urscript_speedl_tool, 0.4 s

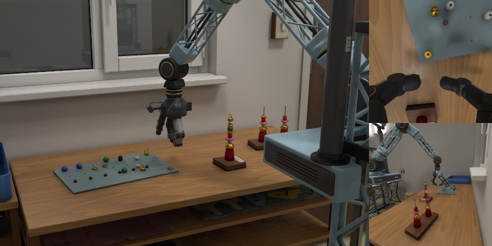R -37 525 1662, 0 100 -1, -28 1 96, 30, tips 0 -28 158, 30 124 157, 0 26 160, -30 125 156. Base. Camera 629, 0 26 97, 100 0 0

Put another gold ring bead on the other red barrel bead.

speedl(in_tool([0.044, -0.017, 0.090, 0.00, 0.00, 0.15]), a=5)
rq_move(204)
set_thumb([0.000, 0.000, 0.000])
set_index([0.000, 0.000, 0.000])
set_middle([0.000, 0.000, 0.000])
set_ring([0.000, 0.000, 0.000])
set_base([0.000, 0.000, 0.000])
